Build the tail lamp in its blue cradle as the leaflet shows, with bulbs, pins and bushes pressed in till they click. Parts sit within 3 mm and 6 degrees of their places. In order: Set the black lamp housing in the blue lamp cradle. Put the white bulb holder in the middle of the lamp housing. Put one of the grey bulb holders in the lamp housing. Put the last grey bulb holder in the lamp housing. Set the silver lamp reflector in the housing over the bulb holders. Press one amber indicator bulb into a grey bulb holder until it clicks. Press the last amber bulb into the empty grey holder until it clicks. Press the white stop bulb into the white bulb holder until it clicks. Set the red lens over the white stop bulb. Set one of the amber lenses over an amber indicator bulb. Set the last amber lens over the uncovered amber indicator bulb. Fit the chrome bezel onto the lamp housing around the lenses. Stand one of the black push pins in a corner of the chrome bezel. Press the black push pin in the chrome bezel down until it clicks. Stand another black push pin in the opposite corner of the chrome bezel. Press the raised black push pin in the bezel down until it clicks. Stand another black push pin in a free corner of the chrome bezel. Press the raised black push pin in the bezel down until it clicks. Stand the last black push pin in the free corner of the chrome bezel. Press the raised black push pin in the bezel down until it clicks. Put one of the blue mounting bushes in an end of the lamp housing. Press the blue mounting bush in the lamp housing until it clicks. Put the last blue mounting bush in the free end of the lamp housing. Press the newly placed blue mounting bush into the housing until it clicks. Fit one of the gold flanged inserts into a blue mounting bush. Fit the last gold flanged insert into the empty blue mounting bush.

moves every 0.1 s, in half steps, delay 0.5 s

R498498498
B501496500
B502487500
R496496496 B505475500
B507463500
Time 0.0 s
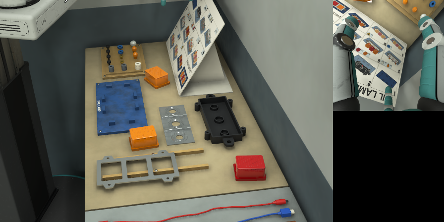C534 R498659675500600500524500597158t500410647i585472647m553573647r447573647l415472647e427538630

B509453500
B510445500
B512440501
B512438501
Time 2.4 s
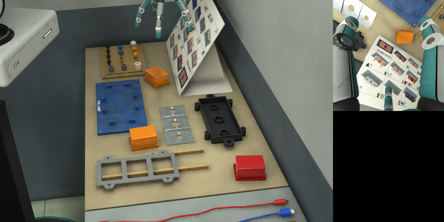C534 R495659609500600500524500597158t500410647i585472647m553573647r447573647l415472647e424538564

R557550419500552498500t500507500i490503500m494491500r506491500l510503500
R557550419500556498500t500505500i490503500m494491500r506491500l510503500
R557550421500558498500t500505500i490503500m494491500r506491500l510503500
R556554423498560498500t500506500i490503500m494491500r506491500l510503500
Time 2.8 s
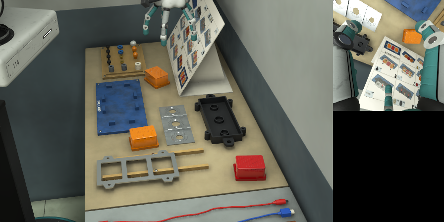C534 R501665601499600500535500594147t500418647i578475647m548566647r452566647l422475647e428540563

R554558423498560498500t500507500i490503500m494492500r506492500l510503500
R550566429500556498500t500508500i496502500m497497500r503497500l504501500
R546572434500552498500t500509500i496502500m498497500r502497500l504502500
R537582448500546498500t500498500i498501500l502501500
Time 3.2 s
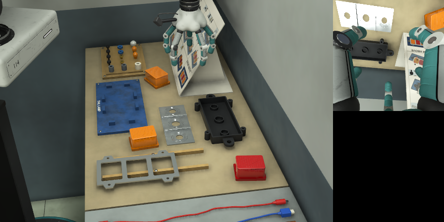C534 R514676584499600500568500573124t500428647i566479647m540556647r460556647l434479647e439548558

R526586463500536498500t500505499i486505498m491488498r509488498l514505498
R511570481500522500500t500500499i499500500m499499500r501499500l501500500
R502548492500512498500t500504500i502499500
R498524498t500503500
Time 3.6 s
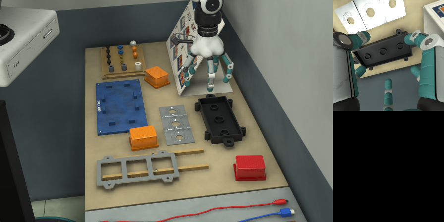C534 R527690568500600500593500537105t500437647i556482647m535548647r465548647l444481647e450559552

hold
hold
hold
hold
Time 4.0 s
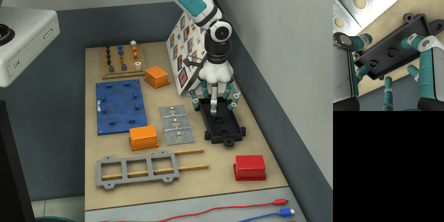C534 R532708562500600500599500514096t500440646i552483647m532544647r468544647l448483647e459575549

hold
R498496498
R496494498
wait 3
R498512500
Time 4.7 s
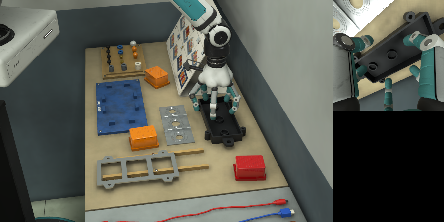C534 R532709562500600500599500514097t500443646i554483647m533546647r467546647l446482647e459576549

R498526500
R496536500
R496536500
R498530500500500500500
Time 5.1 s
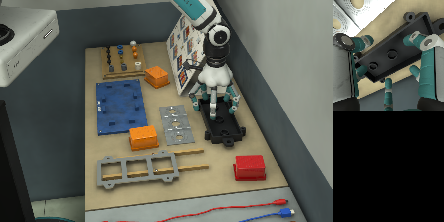C534 R532709562500600500599500514097t500443646i554482647m533546647r467546647l446482647e459575549

R496524498
R496512498
hold
hold
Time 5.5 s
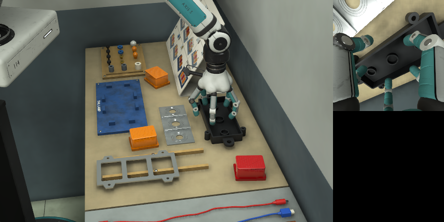C534 R532716562500600500599500514097t500443646i554482647m533546647r467546647l446482647e460580549

hold
Rt500497500i503499500m502503500r498503500l497499500
Rt500493500i507498500m504506500r496506500l493498500
Rt500490500i510497500m506508500r494508500l490497500
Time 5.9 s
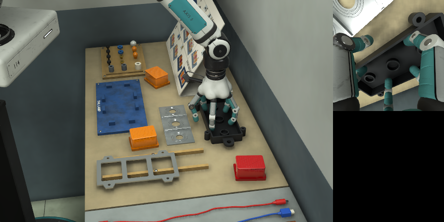C534 R532719562500600500599500514097t500443646i554482647m533546647r467546647l446482647e461583549

Rt500491500i510497500m506508500r494508500l490497500
Rt500494500m505507499r495507499l491497499
Ri506496499m505507499r495508499l493496499
Rm504508499r496508499l494495499
Ri505495499m504508499r496508499
Ri505494499m504509499r496509499l495494499
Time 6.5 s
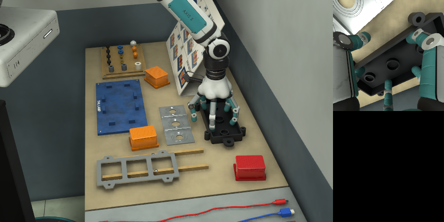C534 R532719562500600500599500514112t500433646i562481647m538551647r462551647l438481647e461583549

Rm504510499r495510499
Ri505493499m505511498r495511498l495493499
Rm505511498r495512498l495492499
Ri505492499m505512498r495512498
Ri506491499m505513498r495513498l495491499
Rr494514498
Ri506490499m506514498l495490498
Ri506489499m506515497r494515497l495489498
Rr494516497
R494494496i506488499m506516497l494488498
R488484491m506517497r493517496
R471474484i506487498r493517496l494487498
R447466479i507486498m505517497r494518496
R423462484m505518497r494518497l494486498
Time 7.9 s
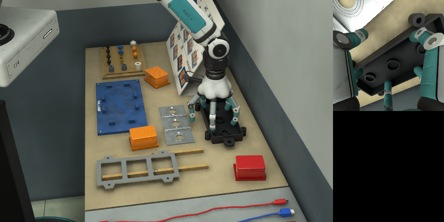C534 R532719562500600500599500514118t500431646i565482647m540553647r460552647l434481647e461583549

R404462497i507485498r494519497l494485498
R397466512i507485497m505519497
R396468524i507484497r494520496l494484498
R398470532m505520496
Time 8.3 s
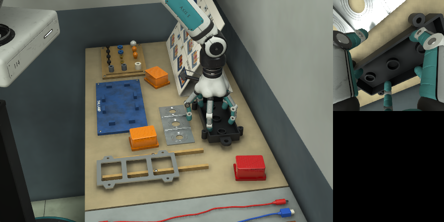C534 R526715559500600500599500514120t500431646i565481647m541553647r459553646l434481646e459575548

R400472538i507483497r494521496l494483498
R401474543500500502500m505521496
R401476545i508482497r494522496l493482498
R403480547m505522495l493482497
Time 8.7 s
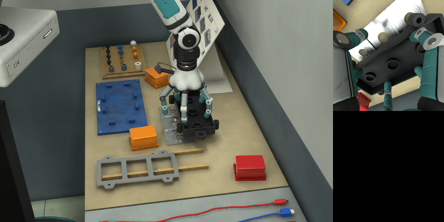C534 R507709560501600500599499514120t500431646i565481647m541554647r459553647l434481647e452563549

R403484549i508481496r494523495l493481497
R403490549m505523495
R403498551i508480496r494524495l493480496
R409510549m505524495
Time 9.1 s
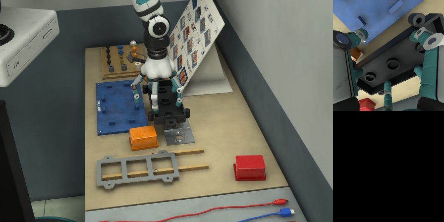C534 R483703570500600500599500514120t500431646i565481647m541554647r459553647l434481647e440548556

R419528544i508479496r494525494l493479496
R440538531m505525494r494526494
R467540516i509478495
R488530505m505526494r494527493l493478495
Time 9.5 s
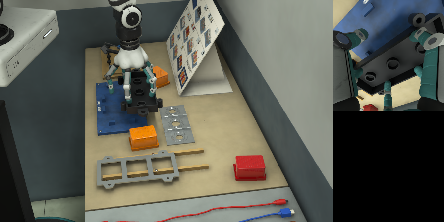C534 R462701581500600500599500514120t500431646i565481647m541553647r459553647l434481647e431543564

R496514500i509477495m505527494
Rr494528493l493477495
Rm505528494
Ri509476495m505528493r494529493l492477496
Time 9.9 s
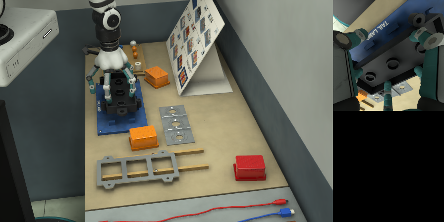C534 R450708588500600499599500514120t500431646i565481647m541553647r459553647l434481647e429545572

R498500498m505529493r494530493l492476496
R500508498500500498500i509475495r493530492
R500514498m505530493r493531492l492475495
R498514500500500496500i510474495m505530492
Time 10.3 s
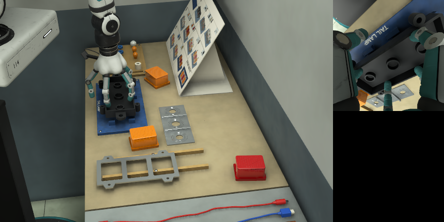C534 R449711588500600500599500514119t500431646i566481647m541553647r459553647l435481646e431549574

R498514498m505531492r493532492
R496514498502500496500i510473494r493532491l492474495
R498510498m505532492r493533491
Rl492473494
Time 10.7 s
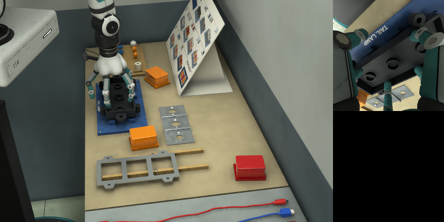C534 R449713588500600500599500514119t500431646i566481647m541553647r459553647l434481647e432550575

Ri510472493m505533491r493534490
R498498500
Ri510471493m505534491r493535490l491472494
Rr493536490
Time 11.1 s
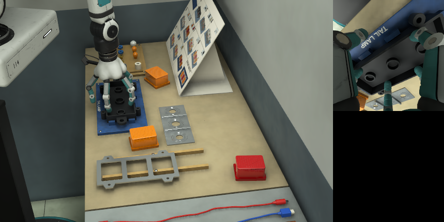C534 R449716588503600501599497513119t500431646i566481647m541553647r459553647l434481647e433553577

Ri510470493m505535490r493536489
Rt500505500i499491499m498508499r501508499l501492499
Rt500508500i494498500m496500500r503500500l506498500
Rt500505500i490501500m496498500r504498500l510501500
